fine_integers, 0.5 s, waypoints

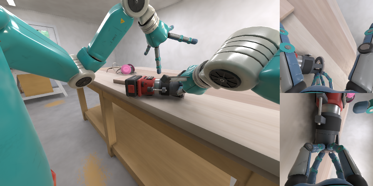R 500 205 1010, 67 60 -43, 68 -29 67, 18, tips 0 -14 121, 11 0 124, 0 18 123, -14 0 123. L 527 302 1127, 82 -4 -57, 57 16 80, 126, tips 0 105 99, 104 0 100, 0 -104 100, -104 0 100. Camera 140 67 1108, 65 68 -35, 72 -69 0
50003,20483,100990,18514,18373,16484,1841,0,-1394,12118,1116,0,12414,0,1786,12258,-1392,0,12302,52656,30157,112663,14960,17245,7352,12610,0,10490,9898,10403,0,10023,0,-10403,10023,-10404,0,10023

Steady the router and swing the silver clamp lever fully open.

50127,20545,100780,18464,18483,16415,337,0,800,10626,-2829,0,8744,0,-1844,9400,2182,0,9139,58599,30548,111161,15198,17446,7109,12610,0,10505,9885,10484,0,9865,0,-10484,9865,-10485,0,9864
